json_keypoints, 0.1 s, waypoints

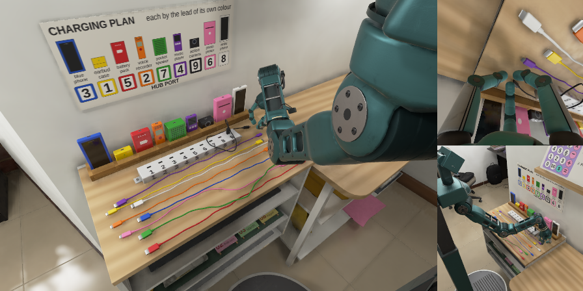R 551 -277 32, 21 14 -97, -6 99 13, 13, tips 0 -14 153, 13 7 153, -13 8 152. Base. Camera 10 283 592, 61 -42 -67, -55 -83 1
{"arm": {"points": [525.0, -294.3, 148.2, 551.7, -293.7, 30.0, 549.7, -261.1, 34.3], "thumb": [0.0, -14.2, 152.7], "index": [12.9, 7.5, 152.7], "middle": [-13.1, 7.6, 152.2]}, "base": [0.0, 0.0, 0.000]}

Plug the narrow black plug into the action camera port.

{"arm": {"points": [529.5, -286.4, 150.9, 552.8, -295.8, 31.2, 554.4, -248.9, 37.2], "thumb": [0.0, -23.4, 152.7], "index": [20.0, 12.0, 152.7], "middle": [-20.2, 12.1, 152.2]}}
